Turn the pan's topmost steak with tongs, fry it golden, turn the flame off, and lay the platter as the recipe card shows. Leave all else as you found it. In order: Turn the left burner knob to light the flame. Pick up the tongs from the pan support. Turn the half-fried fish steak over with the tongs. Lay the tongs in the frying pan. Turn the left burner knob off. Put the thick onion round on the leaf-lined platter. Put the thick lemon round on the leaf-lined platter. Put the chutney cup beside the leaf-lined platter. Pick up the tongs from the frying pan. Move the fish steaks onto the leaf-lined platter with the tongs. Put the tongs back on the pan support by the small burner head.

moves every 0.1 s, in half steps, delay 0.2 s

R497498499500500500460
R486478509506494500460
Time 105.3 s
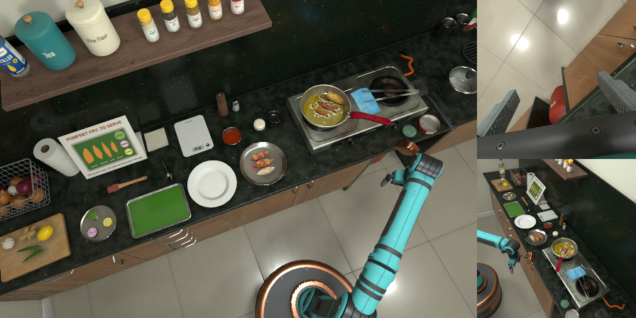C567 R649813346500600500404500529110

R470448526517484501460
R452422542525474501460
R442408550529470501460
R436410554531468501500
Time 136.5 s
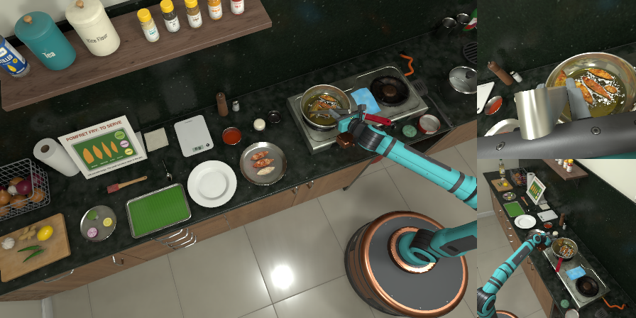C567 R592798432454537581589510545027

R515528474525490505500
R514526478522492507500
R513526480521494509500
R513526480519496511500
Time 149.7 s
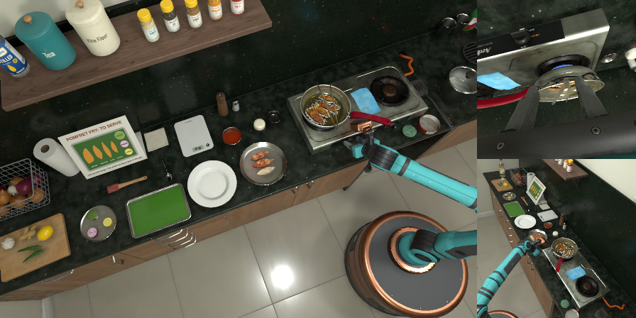C567 R613820405477571566406501466050

hold
hold
hold
hold
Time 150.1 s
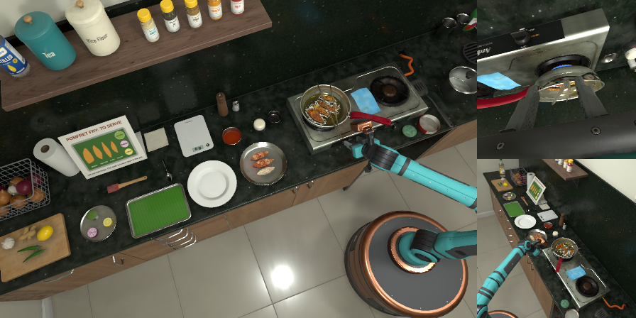C567 R613820405477571566406501466050

hold
hold
hold
hold
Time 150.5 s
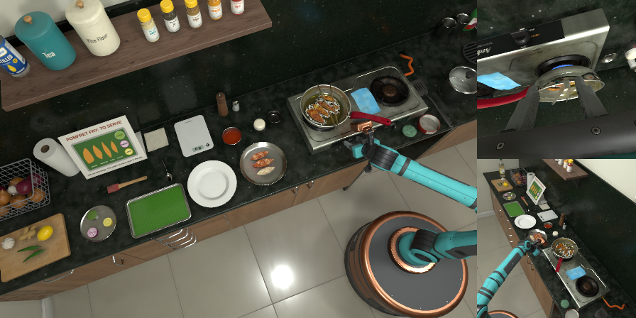C567 R613820405477571566406501466050

hold
hold
hold
hold
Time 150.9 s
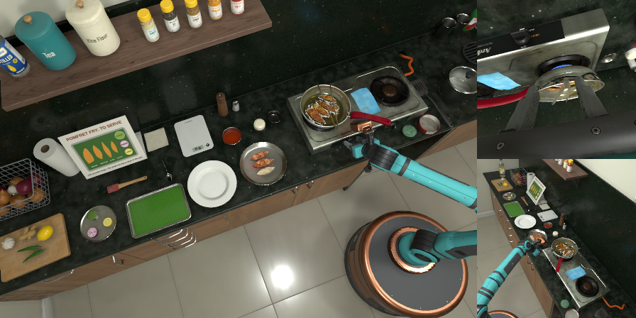C567 R613820405477571566406501466050

hold
hold
hold
hold
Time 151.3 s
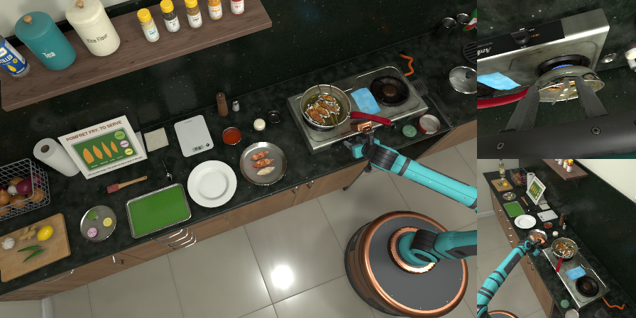C567 R613820405477571566406501466050

hold
hold
hold
hold
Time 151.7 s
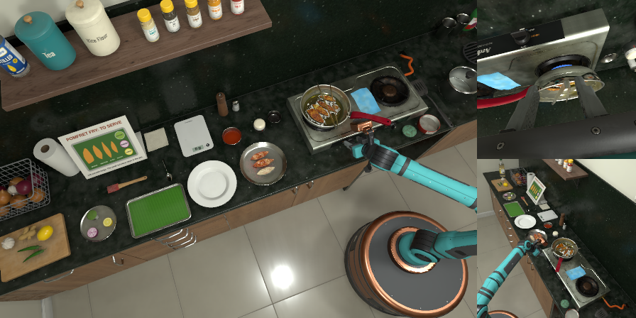C567 R613820405477571566406501466050

hold
hold
hold
hold
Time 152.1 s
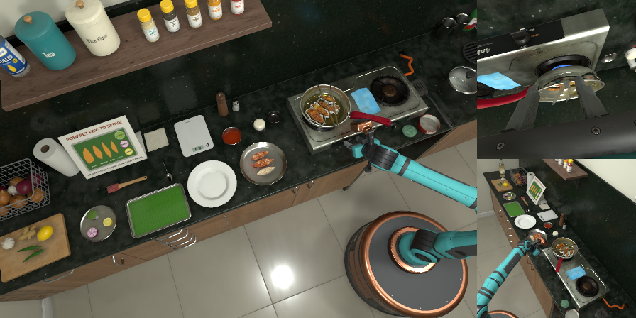C567 R613820405477571566406501466050

hold
hold
hold
hold
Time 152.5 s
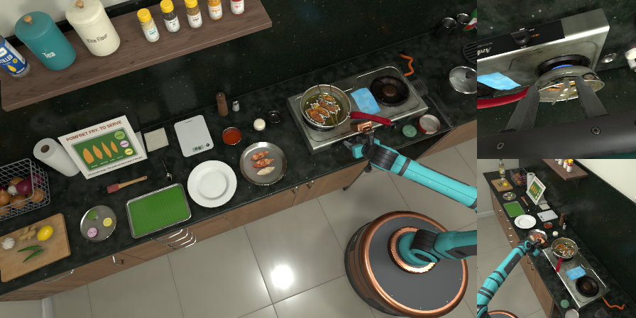C567 R613820405477571566406501466050

hold
hold
hold
hold
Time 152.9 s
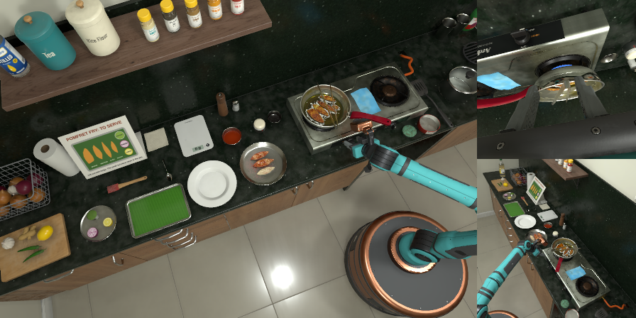C567 R613820405477571566406501466050

hold
hold
hold
hold
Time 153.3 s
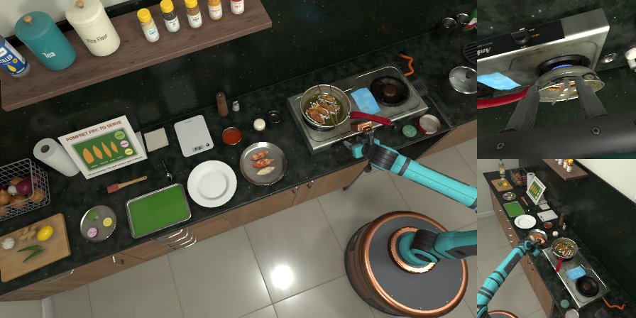C567 R613820405477571566406501466050

hold
hold
hold
hold
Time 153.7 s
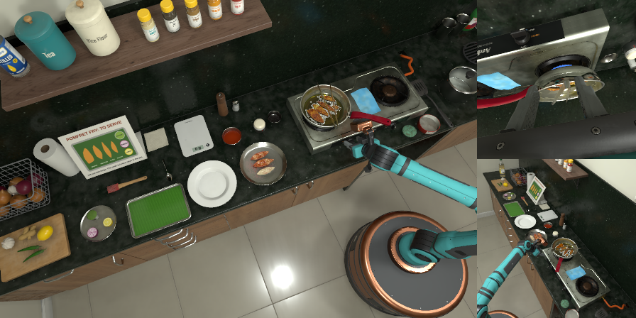C567 R613820405477571566406501466050

hold
hold
hold
hold
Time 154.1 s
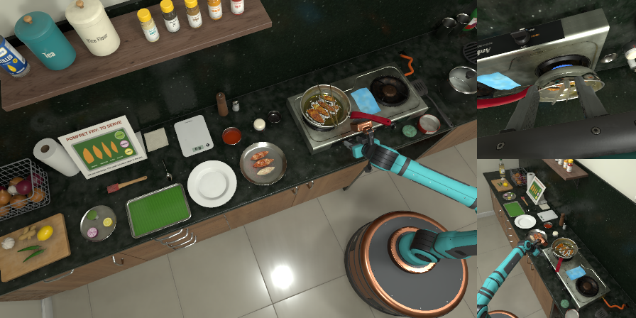C567 R613820405477571566406501466050

hold
hold
hold
hold
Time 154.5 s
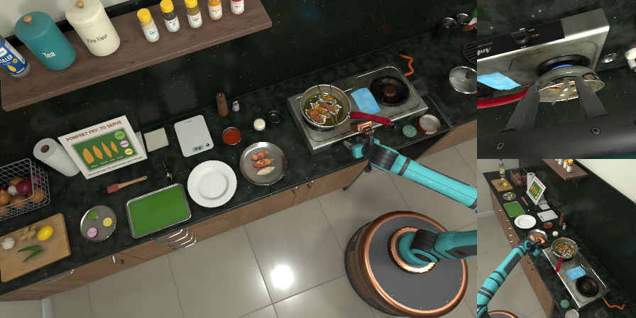C567 R613820405477571566406501466050

hold
hold
hold
hold
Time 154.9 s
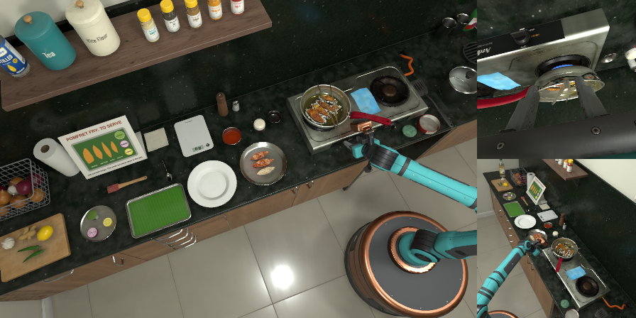C567 R613820405477571566406501466050

hold
hold
hold
hold
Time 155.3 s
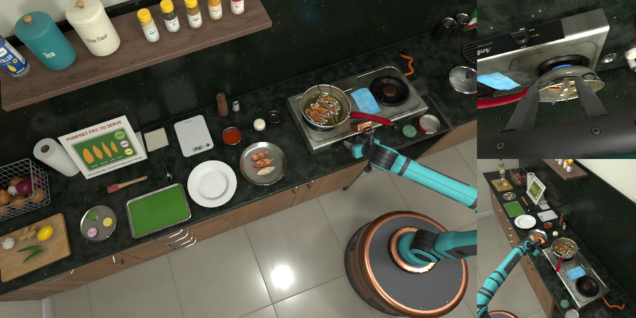C567 R613820405477571566406501466050

hold
hold
hold
hold
